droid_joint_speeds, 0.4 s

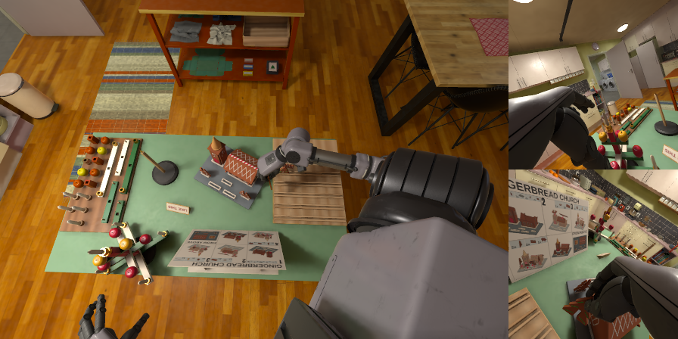R joints -28 35 116 58 -58 -41, 283 -315 189, -9 5 -100, 66 75 -2, 1, tips 15 39 124, 21 56 125, 5 54 125, -12 42 56, -28 39 51. L joints -29 5 140 13 -43 10, 394 237 394, 50 -28 -82, -87 -9 -49, 96, tips 15 12 123, 26 -105 124, 5 -106 125, -16 -106 122, -40 -102 103. Torso joints 714. Base. Head -59 69. Camera 189 -48 1001, 19 -31 -93, -85 -52 0

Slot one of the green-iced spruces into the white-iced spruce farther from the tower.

[0.09, -0.62, 0.23, -0.86, -0.13, 0.70, 1.00, 0.000, 0.000, 0.000, 0.000, 0.000, 0.000, 0.000, 0.000, 0.000, 0.000, 0.000, 0.000, 0.000, 0.000, 0.000, 0.00, 0.00, 0.00, 0.00, 0.00, 0.00, 0.00, 0.000, 0.000, 0.000, 0.000, 0.000, 0.000, 0.000, 0.000, 0.000, 0.000, 0.000, 0.000, 0.000, 0.000, 0.000, 0.000, 0.000, 0.000, 0.000, 0.00, 0.00]
